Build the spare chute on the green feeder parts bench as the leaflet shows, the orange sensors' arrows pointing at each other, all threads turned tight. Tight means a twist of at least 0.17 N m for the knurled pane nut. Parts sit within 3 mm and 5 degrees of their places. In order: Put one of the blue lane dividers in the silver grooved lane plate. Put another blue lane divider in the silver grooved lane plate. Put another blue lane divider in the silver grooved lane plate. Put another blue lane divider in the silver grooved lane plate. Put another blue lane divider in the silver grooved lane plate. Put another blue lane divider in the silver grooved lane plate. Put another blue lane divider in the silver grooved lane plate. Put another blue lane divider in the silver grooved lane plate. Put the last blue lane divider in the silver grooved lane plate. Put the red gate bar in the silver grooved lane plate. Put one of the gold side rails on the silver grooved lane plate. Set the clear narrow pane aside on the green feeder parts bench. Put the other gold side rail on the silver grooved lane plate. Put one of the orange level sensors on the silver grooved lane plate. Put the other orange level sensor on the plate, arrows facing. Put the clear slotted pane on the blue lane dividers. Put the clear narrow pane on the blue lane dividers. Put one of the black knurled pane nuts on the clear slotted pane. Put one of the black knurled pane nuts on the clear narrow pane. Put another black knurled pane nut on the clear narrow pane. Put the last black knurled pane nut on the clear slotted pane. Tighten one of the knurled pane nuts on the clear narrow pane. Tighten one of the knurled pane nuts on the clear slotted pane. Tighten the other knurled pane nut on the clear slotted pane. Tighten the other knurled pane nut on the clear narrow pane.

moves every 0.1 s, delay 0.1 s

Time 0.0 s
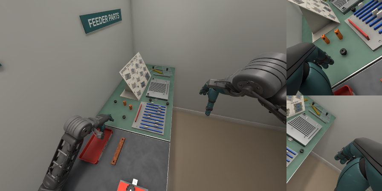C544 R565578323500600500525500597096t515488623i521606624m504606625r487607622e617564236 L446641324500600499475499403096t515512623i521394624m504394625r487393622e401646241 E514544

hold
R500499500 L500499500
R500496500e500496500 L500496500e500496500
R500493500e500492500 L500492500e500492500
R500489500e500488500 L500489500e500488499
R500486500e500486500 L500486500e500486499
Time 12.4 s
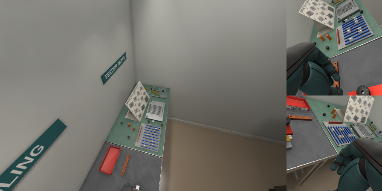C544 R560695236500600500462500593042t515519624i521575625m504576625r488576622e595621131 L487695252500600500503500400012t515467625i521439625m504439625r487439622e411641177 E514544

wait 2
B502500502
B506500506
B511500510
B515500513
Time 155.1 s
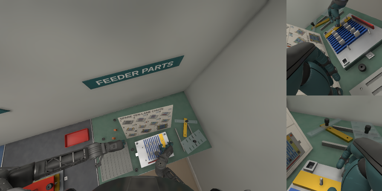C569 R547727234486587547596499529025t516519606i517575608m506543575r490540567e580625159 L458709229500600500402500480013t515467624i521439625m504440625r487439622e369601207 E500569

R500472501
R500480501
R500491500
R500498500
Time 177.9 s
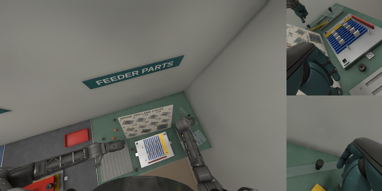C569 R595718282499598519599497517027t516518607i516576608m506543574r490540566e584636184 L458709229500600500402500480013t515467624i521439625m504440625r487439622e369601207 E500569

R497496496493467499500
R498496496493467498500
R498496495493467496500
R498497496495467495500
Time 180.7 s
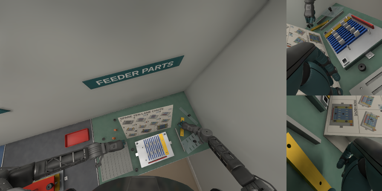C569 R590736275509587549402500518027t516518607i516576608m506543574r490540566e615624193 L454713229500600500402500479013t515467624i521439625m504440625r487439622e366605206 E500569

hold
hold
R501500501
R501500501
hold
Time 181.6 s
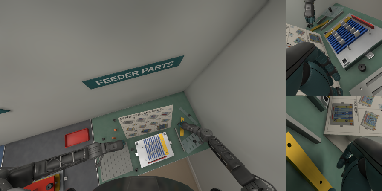C569 R594734274509587549402500519027t516518607i516576608m506543574r490540566e616622192 L458709229500600500402500480013t515467624i521439625m504440625r487439622e369601207 E500569

R499519492
R500517497
R499515498
R499509499
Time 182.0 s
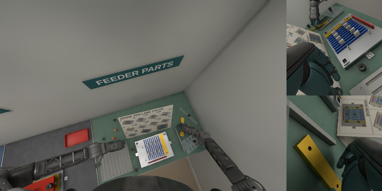C569 R594742271509587549402500519027t516518607i516576608m506543574r490540566e610627193 L458709229500600500402500480013t515467624i521439625m504440625r487439622e369601207 E500569

hold
R501501499
hold
Rt501505500i501495500
hold
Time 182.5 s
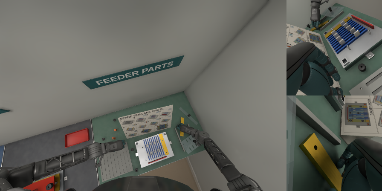C569 R593743271509587549402499519027t516518607i516576607m506543574r490540566e609628193 L458709229500600500402500480013t515467624i521439625m504440625r487439622e369601207 E500569

hold
Ri500495501
hold
Rt500501500i500495501
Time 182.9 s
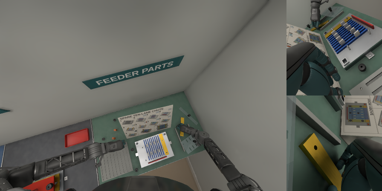C569 R593743271509587549402499519019t517523607i517570607m506543574r490540566e609628193 L458709229500600500402500480013t515467624i521439625m504440625r487439622e369601207 E500569

Rt501503500i501495500
Rt501504500i501495500
Rt500499500i500499500
Rt500502499i500497499m500500499r500500499
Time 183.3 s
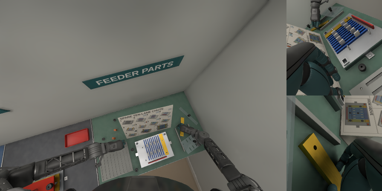C569 R593743271509587549402499519016t517524607i517566607m506543574r490540566e609628193 L458709229500600500402500480013t515467624i521439625m504440625r487439622e369601207 E500569

Rt500505498i501494498m500500497r500500497
Rt500508497i501493497
R501500499m500500497r500500497
R500494499t500507497i501491497m500500497r500500497
R500485499t500506498i501492498m500500497e515489494
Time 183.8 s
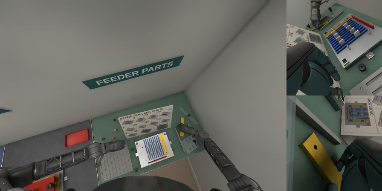C569 R593742271509587549402500519014t517526606i517567608m506543570r490540562e610627193 L458709229500600500402500480013t515467624i521439625m504440625r487439622e369601207 E500569

R500474500t500503499i501494498m500500497r500500497e523481491
R501467501t500502499i501495498m500500497e526476490
R500468500t500503499i501494498m500500497r500501498e523477492
R500474500t500504498m500500497r500501498e518481495
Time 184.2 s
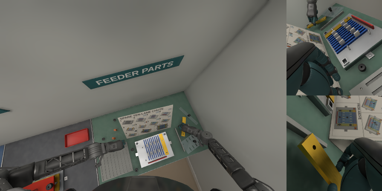C569 R594730271510587549402500519015t517526607i517566608m506543566r490540559e620618189 L458709229500600500402500480013t515467624i521439625m504440625r487439622e369601207 E500569

R499485501t500505498i501493497m500501498r500501498e510489498
Rt500506497i501492496m500501498r500501498e504497499
R500499500t500507497i502491496
Rm500501499r500501499
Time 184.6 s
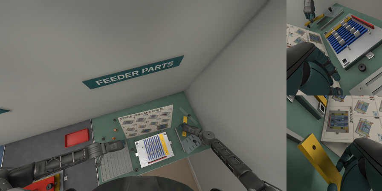C569 R593727271509587549402500519015t517526607i517566608m506544563r490542557e622615188 L458709229500600500402500480013t515467624i521439625m504440625r487439622e369601207 E500569

R499499499500499500500r500502499
R489498492500494500500
R479495483500489500500
R472494476500485500500
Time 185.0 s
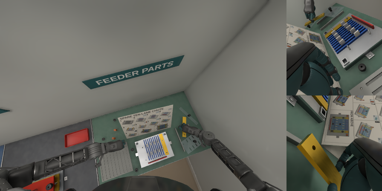C569 R589725267506587550401500512015t517526607i518566608m506545563r490544556e623613187 L458708229500600500402500480013t515467624i521439625m504440625r487439622e369601207 E500569

R468493474499483501500e508490502
R467493473499482501500e510489505
R467492473500481500500
R464493472500482500500
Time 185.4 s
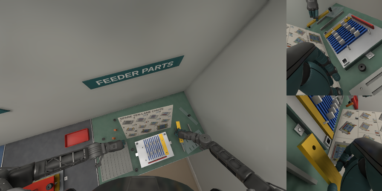C569 R575723256493587549401500486015t517526607i518566608m506545563r490544556e627610188 L458709229500600500402500480013t515467624i521439625m504440625r487439622e369601207 E500569

R461493472499483500500
R459494472499484500500
R458495472499485500500
R457496472499487500500
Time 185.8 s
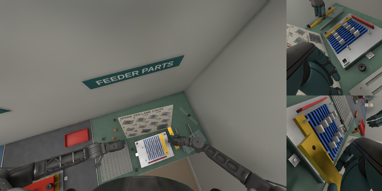C569 R556720243481587545408500461015t517526607i518566608m506545563r490544556e628609191 L458709229500600500402500480013t515467624i521439625m504440625r487439622e369601207 E500569

R455496474499489500500e496508509
R455498475500491500500e492511507
R454500476500494500500e487515500
R453501477499497500500e480520491
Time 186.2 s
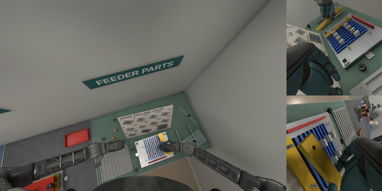C569 R539720234477587543413501451015t517526607i518566608m506545563r490544556e625614193 L458709229500600500402500480013t515467624i521439625m504440625r487439622e369601207 E500569

R452503478
R451505480499503500500
R450507482500507500500
R450509484500511499500e450520458
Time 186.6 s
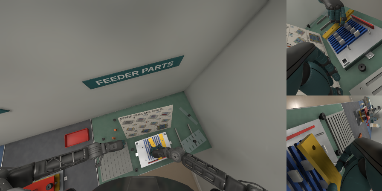C569 R518722226478588543411500455015t517526607i518566608m506545563r490544556e612623184 L458709229500600500402500480013t515467624i521439625m504440625r487439622e369601207 E500569

R452511486500512499500e444516456
R462515489500511500500
R475517493501508501500
R489512497
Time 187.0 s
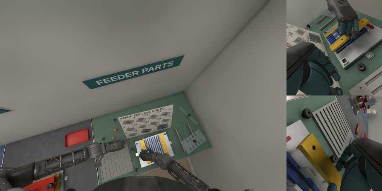C569 R499731221485588546405500468015t517526607i518566608m506545563r490544556e589633172 L454713229500600500402500479013t515467624i521439625m504440625r487439622e366605206 E500569

R497504499501501500500
R500500500
hold
hold
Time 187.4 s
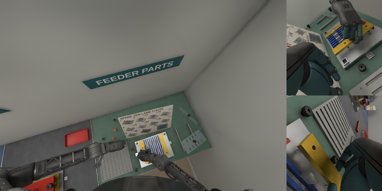C569 R501729221485587547405500470015t517526607i518566608m506545563r490544556e591629172 L458709229500600500402500480013t515467624i521439625m504440625r487439622e369601207 E500569

R500501499500501501500
R500503499499501501500
R500502499499501501500
hold
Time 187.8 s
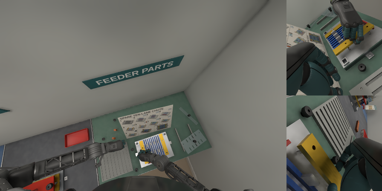C569 R501729221485587546404498471015t517526607i518566608m506545563r490544556e592630173 L458709229500600500402500480013t515467624i521439625m504440625r487439622e369601207 E500569

R500500499
hold
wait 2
R499500500500499501500
hold
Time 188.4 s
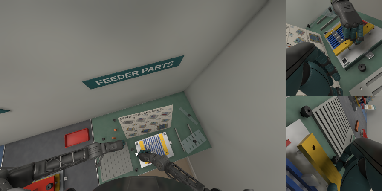C569 R501730220484587546404498471015t517526607i518566608m506545563r490544556e592630173 L458709229500600500402500480013t515467624i521439625m504440625r487439622e369601207 E500569

R500501500
R499502499
R500503500
R500504501
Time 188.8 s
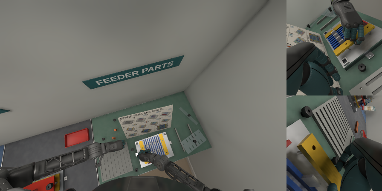C569 R501730220483587546405498470015t517526607i518566608m506545563r490544556e592630175 L458709229500600500402500480013t515467624i521439625m504440625r487439622e369601207 E500569

R500504500
R500504500
R500504500
R500505500
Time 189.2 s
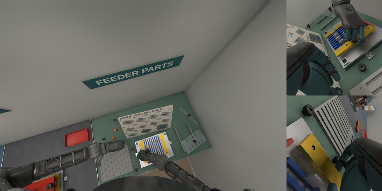C569 R501732221483587546404498470015t517526607i518566608m506545563r490544556e592631176 L458709229500600500402500480013t515467624i521439625m504440625r487439622e369601207 E500569

R500505500
R500505500
R500504500
R500503500
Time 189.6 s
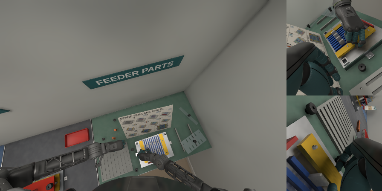C569 R501734221483587546404498470015t517526607i518566608m506545563r490544556e592632178 L458709229500600500402500480013t515467624i521439625m504440625r487439622e369601207 E500569

hold
hold
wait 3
R499500499
hold
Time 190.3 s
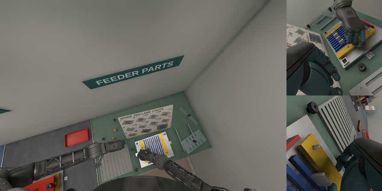C569 R501735221483587546405498470015t517526607i518566608m506545563r490544556e592632179 L458709229500600500402500480013t515467624i521439625m504440625r487439622e369601207 E500569

hold
hold
Rt500504499i500495498
Rt500500499i500499500
Rt500498500i500502500
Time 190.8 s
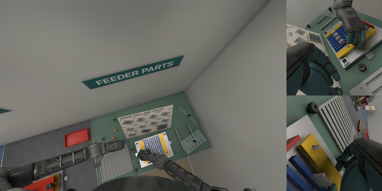C569 R501735220484587546404498470015t517526607i518566608m506545563r490544556e592632179 L458709229500600500402500480013t515467624i521439625m504440625r487439622e369601207 E500569

Rt499496500i500505500
Rt499495500i499506500m500499503r500499502
Rt499497500i499504500m500499507r500499505
Rt500500499m500498507r500499505
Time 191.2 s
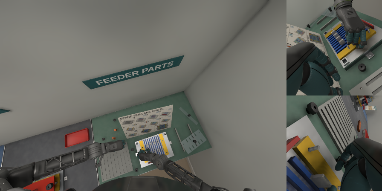C569 R500735220483587546405497470023t517521607i517572608m506544565r490543557e592632179 L458709229500600500402500480013t515467624i521439625m504440625r487439622e369601207 E500569

Ri500500499m500500506r500499505
Rm500500504r500499505
Rm500500503r500498504
Rm500500502r500499503
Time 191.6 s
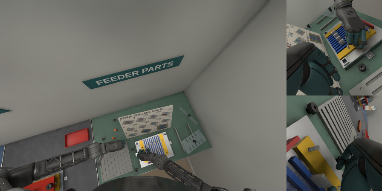C569 R501735220483587546405497470022t517521606i517572607m506544573r490541564e592632179 L458709229500600500402500480013t515467624i521439625m504440625r487439622e369601207 E500569

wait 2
Lt500501500i500498501m500501500
Lt500510502i499487503m501506496r501505497
Lt500526502i497471502m502518476r502518484
Lt500537499i496463498m502517459r502521465
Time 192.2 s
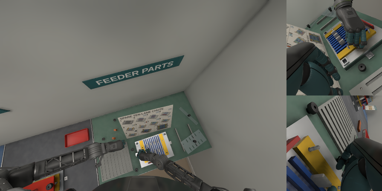C569 R501735220483587546405498470022t517521606i517572607m506544574r490541566e592632179 L458709229500600500402500480026t515478626i520424628m504450616r489447616e369601207 E500569

Lt500534497i495470496m502506461r501514455
Lm501500478r501503467
Lr500497483
Lm500500496r500499493
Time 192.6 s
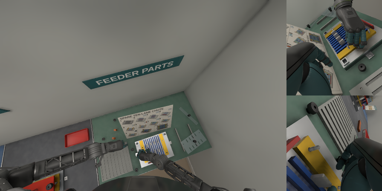C569 R501735220483587546405498470022t517521606i517572607m506544574r490541566e592632179 L458709229500600500402500480070t515511623i515395624m506457578r490461571e369601207 E500569

Lr500500497
hold
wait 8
R500498500 L499500500t500498501i500502501
R500487500 L496499503500499500500t500483502i500517502
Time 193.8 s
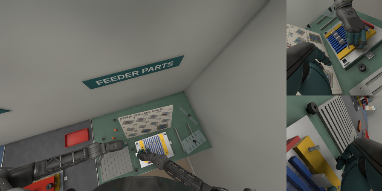C569 R501735220483587546405498470022t517521606i517572607m506544574r490541566e592632178 L458709229500600500402500480071t515512623i515395624m506457575r490460567e369601207 E500569

R501475500499500500500 L491499506i500513501
R507467504498500499500e505485474 L485499510500498500500t500488500i500512500
R516465511497500498500e512485481 L481499513500497500500t500492499i500510499
R528473520495499498500e522488498 L479499515500497500500t500490500i500512500
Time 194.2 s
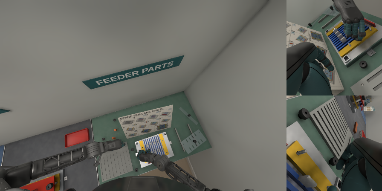C569 R504722222484589544404498470022t517521606i517572607m506544574r490541566e595627170 L452708233500600500403500477044t515494624i515413625m506457575r490460567e367597209 E500569

R538483527494499498500 L479500517500497500500t500487500i500512500
R544489530493499497500 L480500518500497500500t500489500i500512500
R545492530492498497500 L481501518500497500500t500491500i500505500
R545493530492498497500e529493528 L482503520500497500500t500493500i500505500
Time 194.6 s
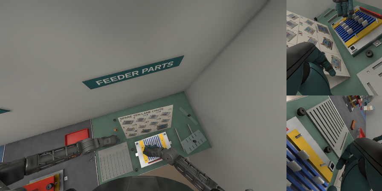C569 R519717231487593536405498469022t517521606i517572607m506544574r490541566e608624178 L445708239500600500404500473024t515481625i515427625m506457575r490460567e365592214 E500569

R545493531492499497500 L485505523t500497500
R544493529491499497500 L488507523500498500500t501500500i500501500
R545493531492498497500 L492509524t501495499i501506499m500500499r500499499
R545493530492498496500 L496511523500499500500t500499500i500501500
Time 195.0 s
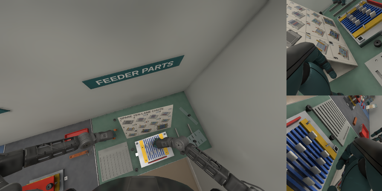C569 R537714243490597524406498467022t517521606i517572607m506544574r490541566e618620190 L439710248500600500405500470019t515477625i515430625m506457575r490460567e366591224 E500569

R545493529492499496500 L497511525t500493499i500506499r500500499
R545494530492499496500 L499512525t500501500i499498500m500500501r500500501
R545493530492498497500 L501513525500501500500t500502500r500500501
R545493530492498497500 L502515520
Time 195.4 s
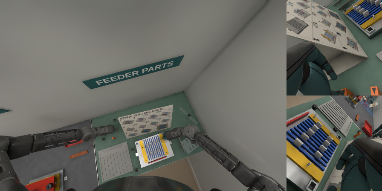C569 R556711255495599513406500465022t517521606i517572607m506544574r490541566e624616200 L438716259500600500405500470014t515473624i515432625m507457574r490460566e372590242 E500569

R544493529492499496500 L502515516
R538495525493499496500 L501514509
R530496520494499497500 L501512505e508509505
R517498511 L500508500e503507499
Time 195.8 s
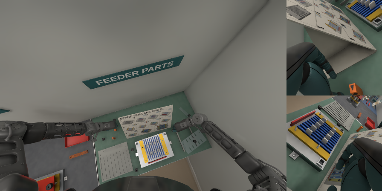C569 R574709266499600502407500463022t517521606i517572607m506544574r490541566e625615208 L439722264500600500404500471017t515476624i515431625m507457575r490459566e378593249 E500569

R506499504 Le501503499
hold
hold
hold
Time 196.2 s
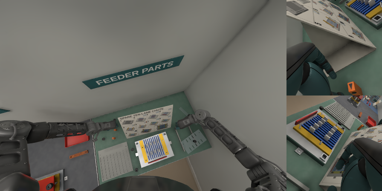C569 R577708268500600500407500463022t517521606i517572607m506544574r490541566e625615209 L439723264500600500404500471017t515476624i515431625m507457575r490459566e378594249 E500569

hold
L499494496500495500500
L499489493500491500500
L500492491500491500500
